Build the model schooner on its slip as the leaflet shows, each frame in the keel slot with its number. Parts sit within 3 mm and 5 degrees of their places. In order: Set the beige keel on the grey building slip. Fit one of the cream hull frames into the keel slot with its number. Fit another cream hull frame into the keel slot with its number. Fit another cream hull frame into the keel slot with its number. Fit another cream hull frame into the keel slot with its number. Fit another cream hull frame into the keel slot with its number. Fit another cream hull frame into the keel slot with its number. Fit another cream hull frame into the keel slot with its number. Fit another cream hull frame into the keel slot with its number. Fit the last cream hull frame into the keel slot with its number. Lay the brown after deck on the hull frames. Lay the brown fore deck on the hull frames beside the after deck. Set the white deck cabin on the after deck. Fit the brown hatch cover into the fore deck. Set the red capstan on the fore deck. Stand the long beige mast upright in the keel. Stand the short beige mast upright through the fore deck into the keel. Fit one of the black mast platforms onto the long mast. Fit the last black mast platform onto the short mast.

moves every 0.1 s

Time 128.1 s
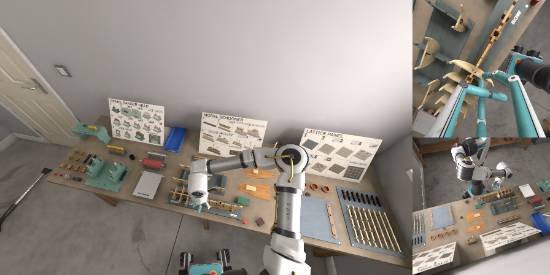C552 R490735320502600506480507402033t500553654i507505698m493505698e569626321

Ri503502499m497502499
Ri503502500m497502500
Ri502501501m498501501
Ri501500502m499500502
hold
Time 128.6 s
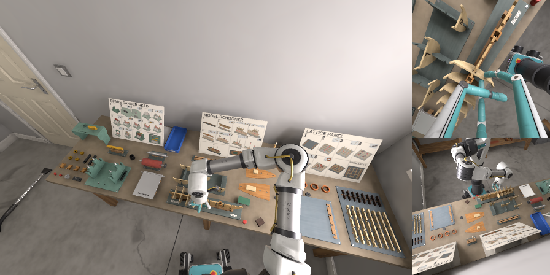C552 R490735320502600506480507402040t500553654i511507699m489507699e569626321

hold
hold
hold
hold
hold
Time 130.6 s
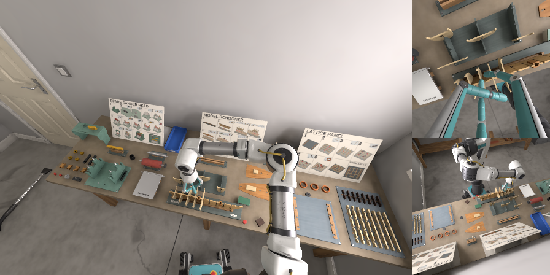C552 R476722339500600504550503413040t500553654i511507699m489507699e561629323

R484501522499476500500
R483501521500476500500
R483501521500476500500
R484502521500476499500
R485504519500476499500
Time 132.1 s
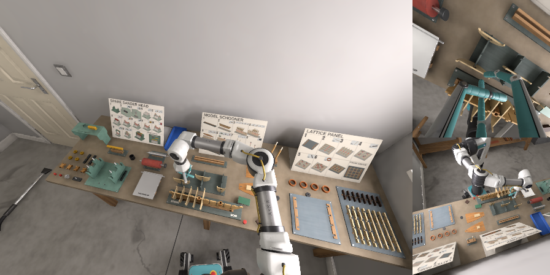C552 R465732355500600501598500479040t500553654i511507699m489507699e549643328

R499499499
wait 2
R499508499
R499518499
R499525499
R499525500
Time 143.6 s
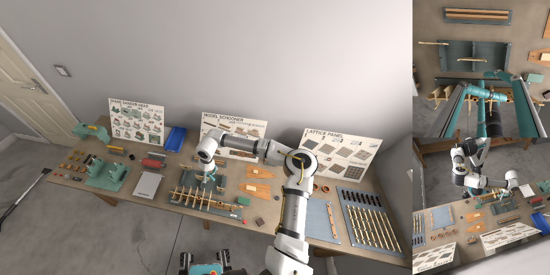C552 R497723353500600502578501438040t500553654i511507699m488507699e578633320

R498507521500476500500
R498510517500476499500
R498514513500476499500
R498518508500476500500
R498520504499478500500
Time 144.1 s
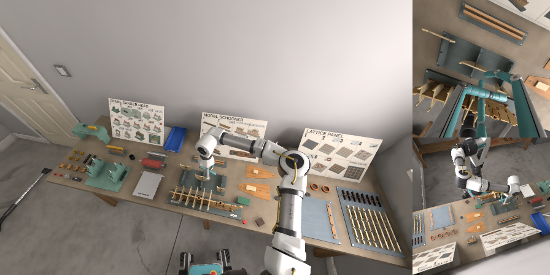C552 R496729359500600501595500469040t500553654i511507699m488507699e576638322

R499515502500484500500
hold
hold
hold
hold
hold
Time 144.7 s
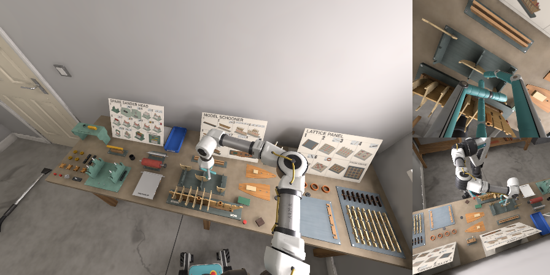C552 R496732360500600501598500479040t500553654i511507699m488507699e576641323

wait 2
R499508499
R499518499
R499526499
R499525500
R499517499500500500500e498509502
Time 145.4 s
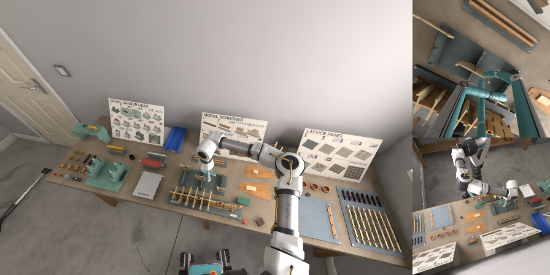C552 R496739360500600501598500479040t500553654i511507699m488507699e575645323

Re498502501
R499502499
hold
hold
Ri493496498m506496498
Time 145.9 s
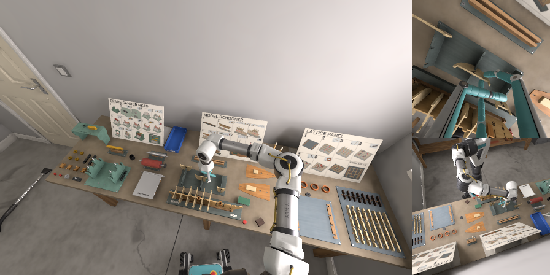C552 R496742360500600501598500479040t500553654i511507699m488507699e574645324

hold
Ri494496498m506496498
Ri494496498m506497499
Ri493496498m507498499
Ri492497497m507499498
Ri491498497m509499497
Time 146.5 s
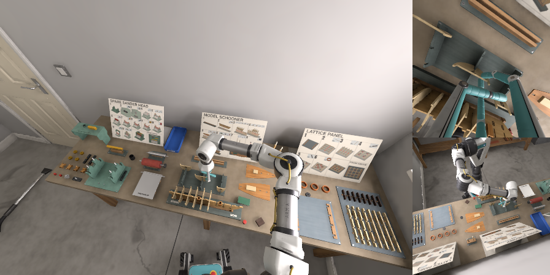C552 R496742360500600501598500479032t500553654i506502698m493503698e574645324

Rm510499497
Ri490499497m510500497
hold
hold
R499487499
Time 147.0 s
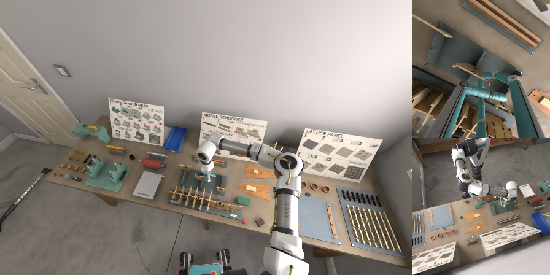C552 R496741360500600501598500479032t500553654i506503698m494504698e574645324

R499473499
R499458499
R499450498500501500500
R499449498500507500500
R500452497500514500500
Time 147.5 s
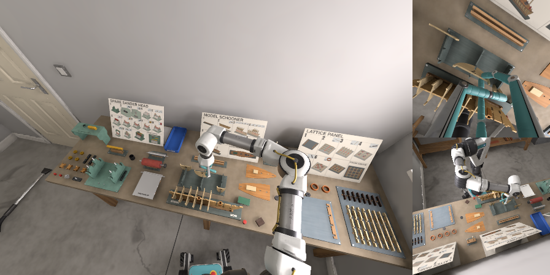C552 R496724360500600501597501475032t500553654i506503698m494504698e576638322

R501460494500520500500
R502469490500523500500
R504478485501524500500
R505485480501524500500e512486491
R506491475501524500500e515487490
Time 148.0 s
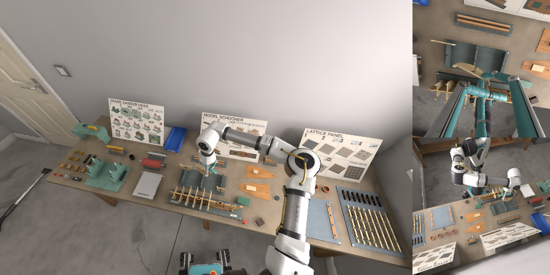C552 R498713355499600502583502445032t500553654i506503698m494504698e579630319

R507495470500524500500
R508498468500525500500
R508499467500525501500
R509499467500525501500
R509499466500524501500
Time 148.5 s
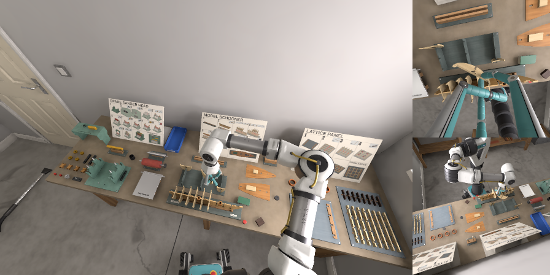C552 R502713342499600503558503419032t500553654i506503698m494504698e585626315

R509499466500524500500
R508498466500524500500e512490489
R508499467500525500500
R508498467500525500500
R508499467500525500500
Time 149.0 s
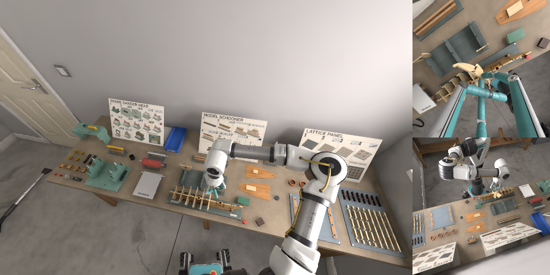C552 R506713329500600504526504403032t500553654i506503698m494504698e590622310

R508499467500525500500
R508501468501524500500
R507503470501524500500
R505510477500524501500e506496494
R503515484500524501500
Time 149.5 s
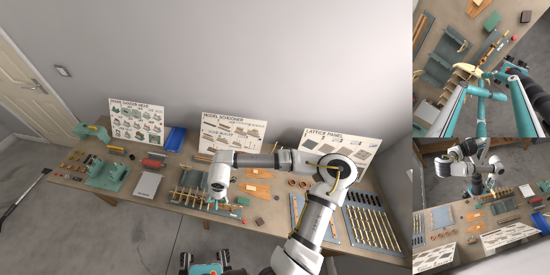C552 R509715317501600505490505401032t500553654i506503698m494504698e593619307

R501513491500517500500
hold
R499502498
hold
hold
hold
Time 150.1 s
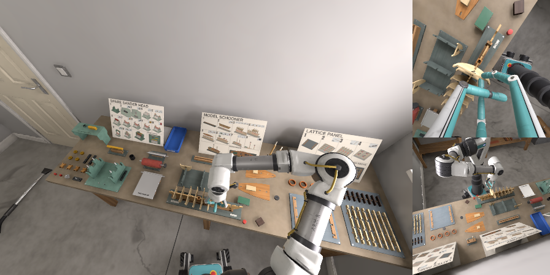C552 R509718316501600505479505402032t500553654i506503698m494504698e593619307

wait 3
R499501498501502500500
R499503497501504500500
R499507497
R499511498501502500500
R499517499
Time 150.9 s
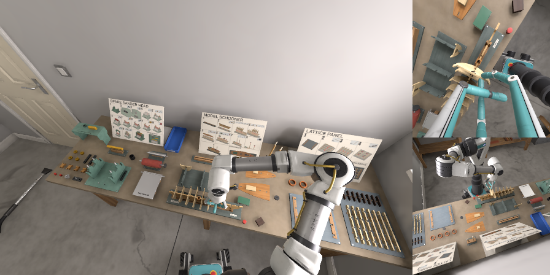C552 R509720316501600506476506403032t500553654i506503698m494504698e592619308

R499520499
R499519499
R499514499
R499510499
R499508499
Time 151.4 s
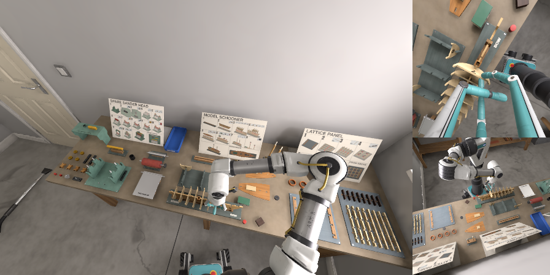C552 R509727316501600506476506403032t500553654i506503698m494504698e591622310

hold
hold
R499500499
hold
hold
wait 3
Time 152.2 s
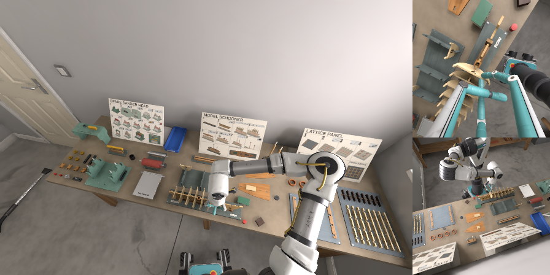C552 R509729316501600506476506403032t500553654i506503698m494504698e590623311

R499507499
R499514499
R499518499
R499515500
R499509499
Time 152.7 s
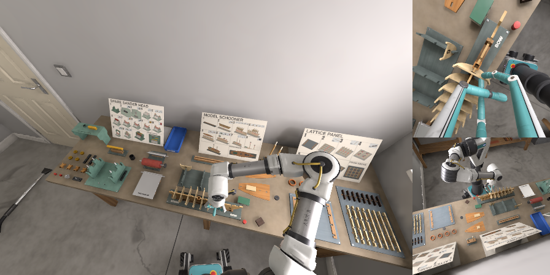C552 R509735316501600506476506403032t500553654i506503698m494504698e589626312

hold
hold
hold
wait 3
Ri503502499m496502499
Rm497502499
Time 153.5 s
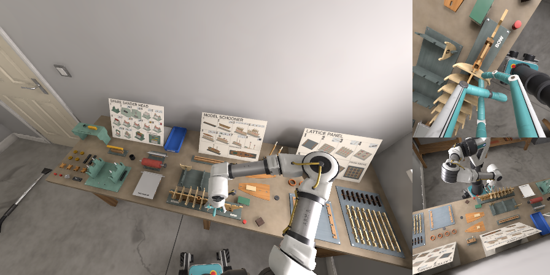C552 R510735316501600506476506403034t500553654i507504697m492504697e589627313

Ri503502499m497502499
R499499499499500500500i505503501m497502501
Ri503502502m498501502
hold
hold
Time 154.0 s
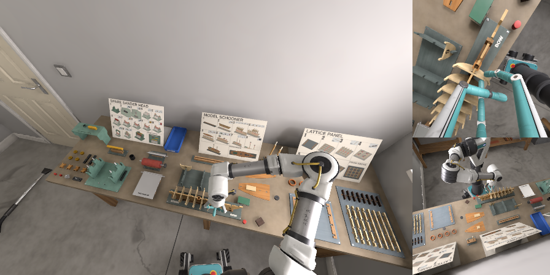C552 R509735316501600505476505403040t500553654i512507699m488507699e589627313

hold
hold
hold
R498476500501499500500e507487491
R497456503501497500500e509479485
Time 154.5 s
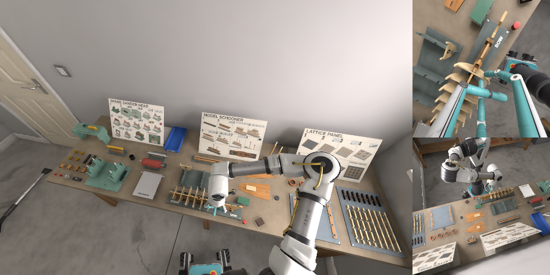C552 R509732316501600505476506403040t500553654i512507699m489507699e590626312

R490452513500491500500
R483465523499484499500
R477483532499479499500
R474494536499476499500
R474499536499475500500
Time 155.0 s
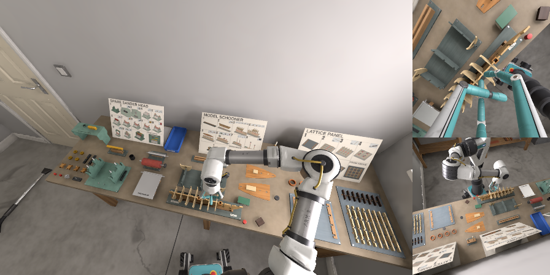C552 R502721327501600504502504400040t500553654i512507699m489506699e586622312

R474500536500475500500
R475501537500475500500e478511514
R474501537500476499500
R475501536500476499500
R474501536500476500500
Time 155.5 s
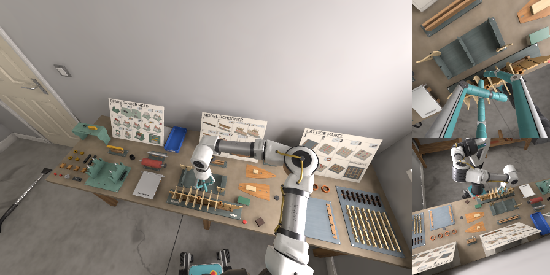C552 R492722343500600503537503407040t500553654i512507699m489506699e576627319

R475501537500475500500
R475501537500475500500
R475501537501475500500
R474501536501475500500
R474501536501475500500
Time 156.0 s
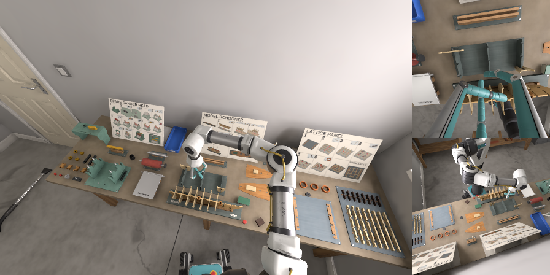C552 R481723359499600502568502426040t500553654i512507699m489506699e564633324

R474501536500476499500
R474501537500476500500
R475502536500475500500
R477505532500475500500
R480511527500475499500
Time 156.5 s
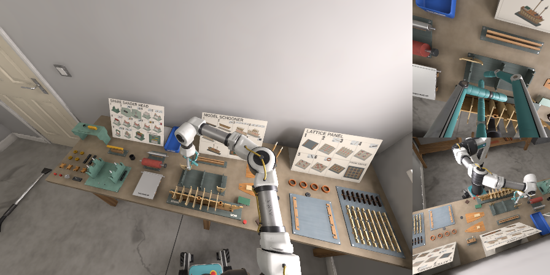C552 R471724374500600500589501455040t500553654i512507699m489506699e549640327

R485519520501476499500
R490525513501477500500
R495521506501483500500
hold
hold
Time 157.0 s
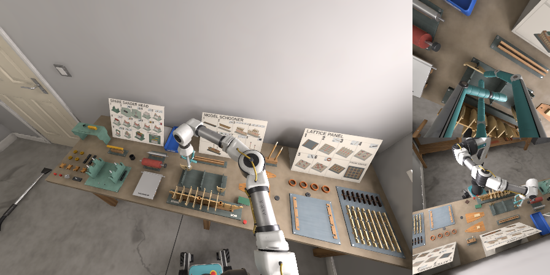C552 R468732378500600500598500478040t500553654i512507699m489506699e542647328

hold
hold
hold
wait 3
R499509500
R499519500
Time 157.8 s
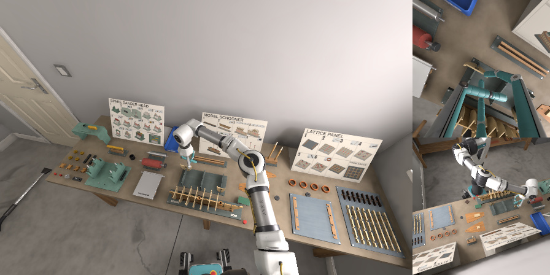C552 R468734379500600501598500479040t500553654i512507699m489506699e542648328

R499526499
R500525499
R500517499
R500508499500500500500
hold
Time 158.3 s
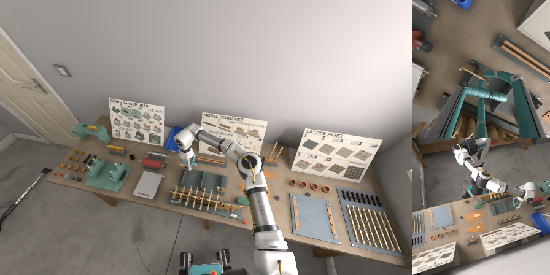C552 R468742379500600501598500479040t500553654i512507699m489506699e541653328

hold
hold
Ri493496498m507496498
hold
Ri494497498m506496498
Ri494497498m506497498
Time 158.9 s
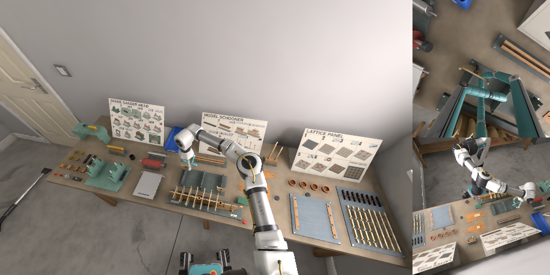C552 R468742379500600501598500479033t500553654i507503698m493503698e541653328

Ri493498498m507497498
Rm508498497
Ri492499498m509499497
Rm510499497
Ri491500497m510500497
hold
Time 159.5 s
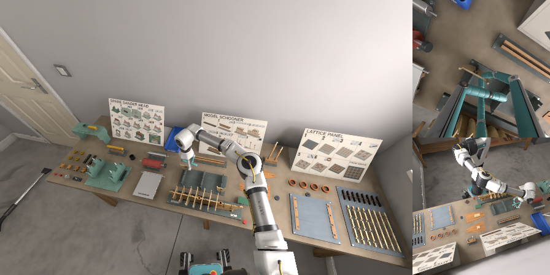C552 R468742379500600501598500479032t500553654i507503698m494503698e541653328

hold
R499487499
R499474499
R499458499e500478498
R500449498500501500500e500472497
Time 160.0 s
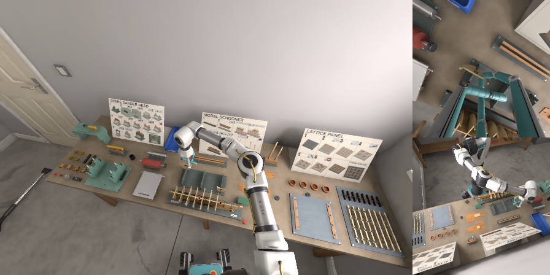C552 R468735379500600501598500479032t500553654i507504698m494503698e542649328

R500444497500507500500
R502445494500513500500
R508455487500519500500
R515468479500523500500
R523482470500524500500
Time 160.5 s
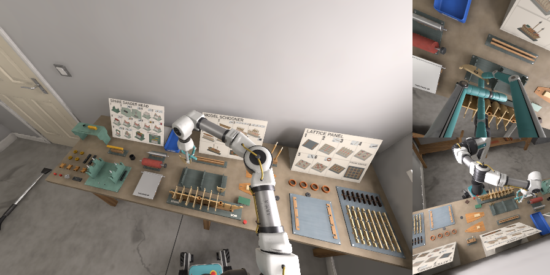C552 R471715376500600501592501461032t500553654i507504698m494503698e547636326

R528491463500525500500
R531496459501525500500
R532498458500525501500
R533498457500525501500
R533499457500525501500
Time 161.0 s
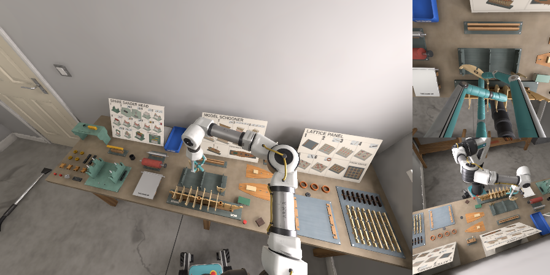C552 R484713360499600503572503431032t500553654i507504698m494503698e566630322

R533499457500525500500
R533499457500525500500e539488483
R532499457499525500500e537488482
R532499457499524500500
R532499457500524500500
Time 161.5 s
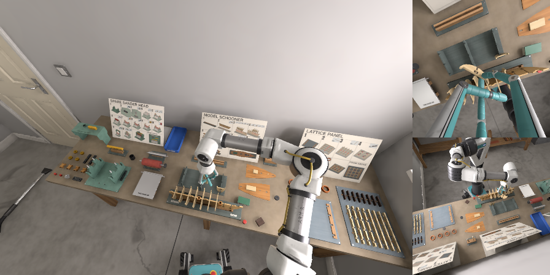C552 R498713342499600504542504409032t500553654i507504698m494503698e582624315

R532499457500525500500
R533499457500525500500
R533499457500525500500
R532499458500525500500e535495474
R531501459500525500500e533496474
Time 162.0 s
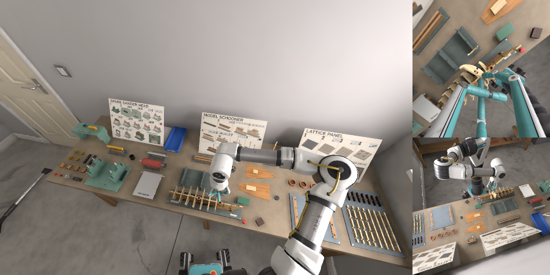C552 R512713325500600505507505400032t500553654i507504698m494503698e597622306

R525509466500524500500
R518516475500522500500
R510515485499516500500
hold
R500502497
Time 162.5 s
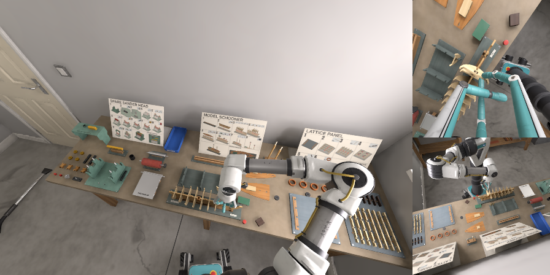C552 R519718315501600505479505402032t500553654i507504698m494503698e603622301

hold
hold
hold
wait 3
R498501498500500498500
R497503498500499497500
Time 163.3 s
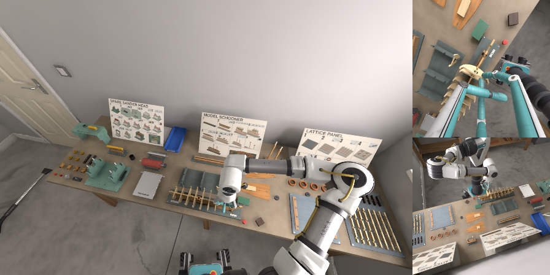C552 R519718315501600505479505402032t500553654i507504698m494503698e603622301

R497507498
R497511499
R499517499501500499500
R499521499
R499519499
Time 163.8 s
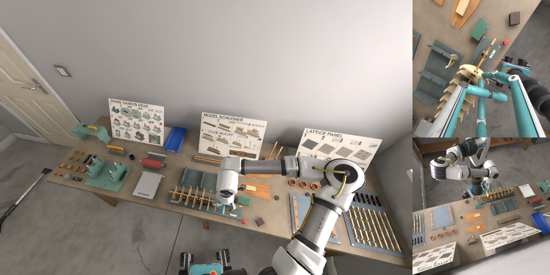C552 R519724315504600505480506402032t500553654i507504698m494503698e600623304

R499515498
R499510499
R499508498e501503501
R499505499e501502500
Re502501499
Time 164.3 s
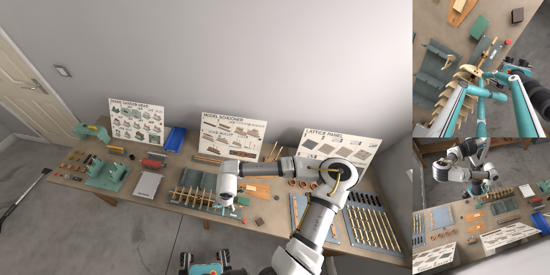C552 R519729315504600505480506402032t500553654i507504698m494503698e599625306

hold
hold
hold
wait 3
R499507499
R499514499
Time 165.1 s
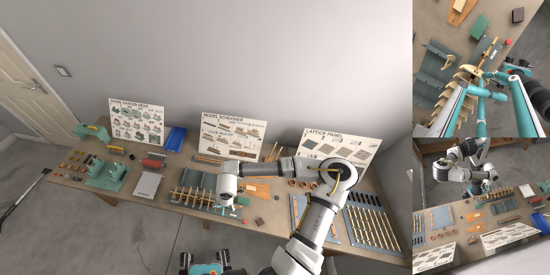C552 R519730315504600505480506402032t500553654i507504698m494503698e599625306

R499517498
R499515499
hold
hold
R499500499
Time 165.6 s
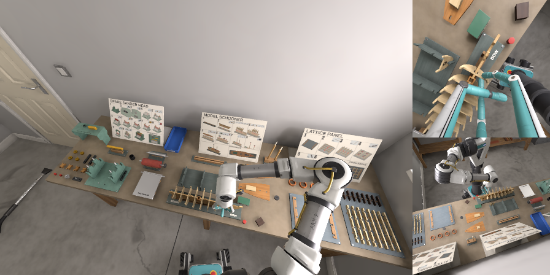C552 R519735315504600505480506402032t500553654i507504698m494503698e598628308

hold
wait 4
Ri504502499m497502499
Ri503502499
Ri503502499m497502499
Ri503502501m495503501
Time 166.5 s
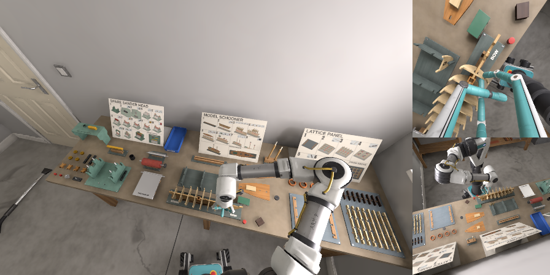C552 R519735315504600505480506402036t500553654i510505697m492505697e598628308

Ri501501502m496502502
Rm499500502
Ri500500501
Ri500500501m501500501
Rm500500501
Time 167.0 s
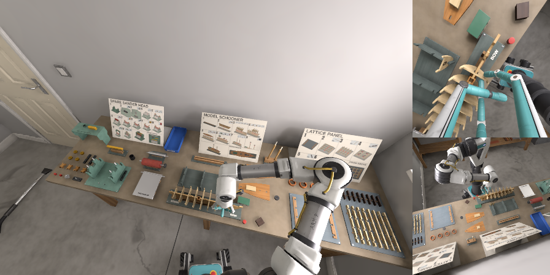C552 R519735315504600505480506402040t500553654i512507699m489507700e598628308

hold
hold
R499477500500499500500
R499458502500497500500e511482484
R499454506500490500500
R500467511500483500500
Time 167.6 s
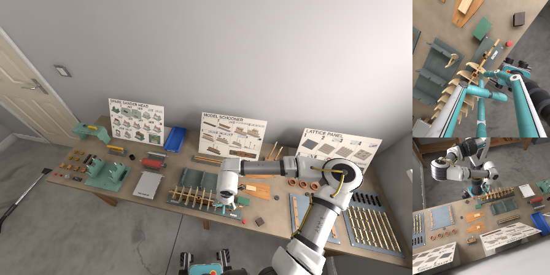C552 R519724317503600506486506401040t500553654i511507699m489506700e600624305

R500483516499479499500
R500493519499477499500
R500498519499476499500
R500500518499476500500
R501501518499476500500
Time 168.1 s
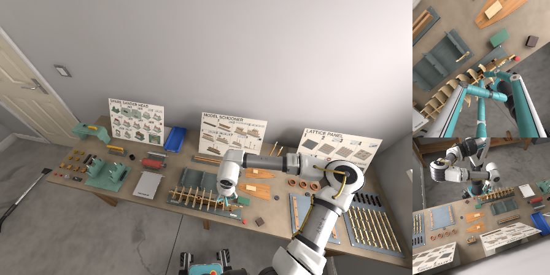C552 R520722324502600505520504402040t500553654i511507699m489506700e602625304

R501501518499477500500
R500501519500476500500e501506501
R500501519500476499500
R500501518500476499500
R500501518499477500500
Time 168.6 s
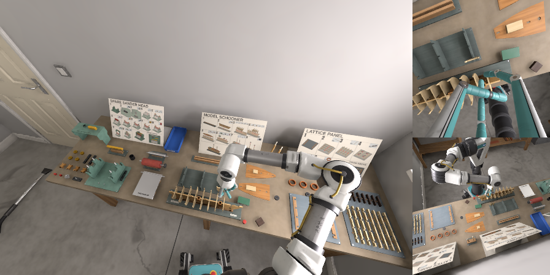C552 R520723333501600504553503415040t500553654i511507699m489506700e602628305

R500502518499476500500
R500502517499476500500
R500504515500476500500
R499506513500476500500
R500507512500476500500
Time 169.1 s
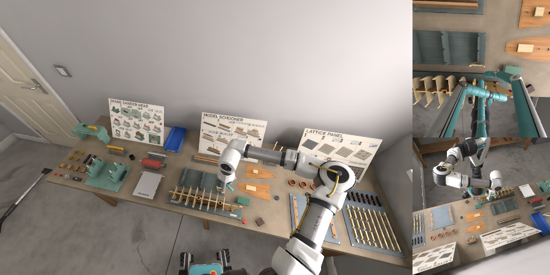C552 R520725339500600503579502438040t500553654i511507699m489506700e601632307

R499509510499477499500
R499511508499477499500e498507504
R499512506499476499500
R500514503499476500500
R500515501499477500500
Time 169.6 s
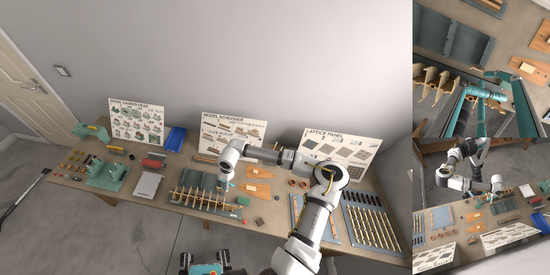C552 R520730342500600501595500469040t500553654i511507699m489506700e600635309

R500511500500484500500
hold
hold
hold
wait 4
R498509499
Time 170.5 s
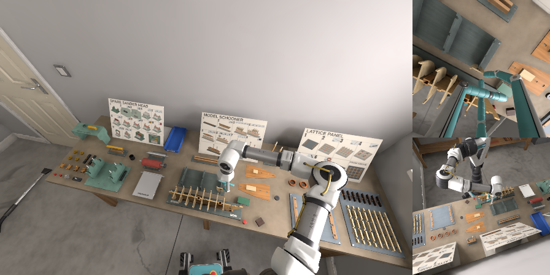C552 R521732343500600501598500479040t500553654i511507699m489506700e600637309

R498518500
R499525500
R499525500
R499517498
R499508498
